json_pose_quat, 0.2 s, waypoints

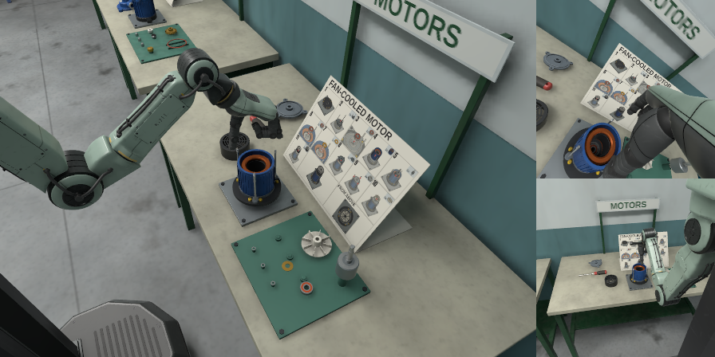R 644 26 219, 0 -1 -100, 99 -14 0, 73, tips 20 -7 149, 20 119 150, 8 52 90, -13 48 80. Base. Camera 343 -642 835, 31 62 -72, 89 -45 0
{"arm": {"position": [0.644, 0.026, 0.219], "rotation": [0.003, 0.754, 0.657, -0.001], "gripper": 0.073, "thumb": [0.020, -0.007, 0.149], "index": [0.020, 0.119, 0.150], "middle": [0.008, 0.052, 0.090], "ring": [-0.013, 0.048, 0.080]}, "base": [0.000, 0.000, 0.000]}

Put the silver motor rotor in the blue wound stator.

{"arm": {"position": [0.648, -0.008, 0.217], "rotation": [0.003, 0.768, 0.641, -0.001], "gripper": 0.062, "thumb": [0.020, 0.002, 0.149], "index": [0.020, 0.109, 0.150], "middle": [0.008, 0.052, 0.089], "ring": [-0.013, 0.048, 0.079]}}
